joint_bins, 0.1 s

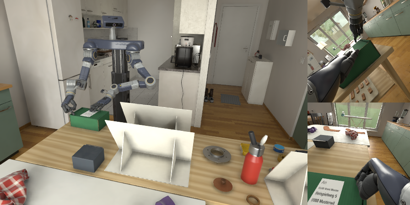R joints 0 41 -22 66 13 -56 46, 671 -26 103, 14 49 -86, 97 -25 1, 0, tips 21 44 80, 17 47 124, 6 43 74, -10 40 66, -22 39 60. L joints 51 52 -119 104 -14 -52 81, 484 70 38, 34 -9 -94, -91 23 -35, 30, tips 56 -104 74, 27 -143 97, 4 -154 101, -18 -144 95, -40 -123 85. Torso joints 601. Base. Camera 1748 798 687, -91 -21 -36, -24 97 3

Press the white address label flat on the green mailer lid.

128 129 128 131 128 124 128 0 128 128 128 128 128 128 128 128 128 128 128 128 128 128 128 133 135 130 139 137 125 123 67 128 128 128 128 128 128 128 129 129 128 128 130 128 128 128 128 128 128 128
